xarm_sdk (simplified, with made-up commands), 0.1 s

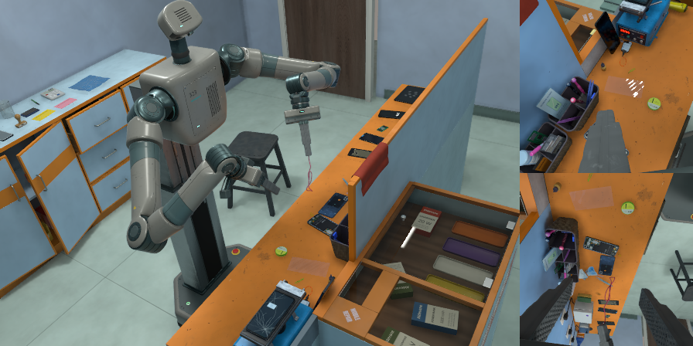R 503 -193 1202, 3 62 -79, -100 4 0, 90. L 498 102 1148, 38 -44 -82, -80 -60 -5, 0. Camera 1283 -1151 2140, -52 63 -58, 82 56 -12
right.set_servo_cartesian([503.4, -193.3, 1202.2, 180.0, 38.1, -92.4])
right.set_gripper_position(596)
left.set_servo_cartesian([498.0, 102.1, 1148.0, -176.6, -35.2, -55.3])
left.set_gripper_position(0)

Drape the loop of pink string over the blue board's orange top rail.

right.set_servo_cartesian([503.3, -193.3, 1202.2, 180.0, 38.1, -92.4])
left.set_servo_cartesian([505.7, 108.0, 1170.1, -176.2, -35.4, -52.5])
left.set_gripper_position(1)
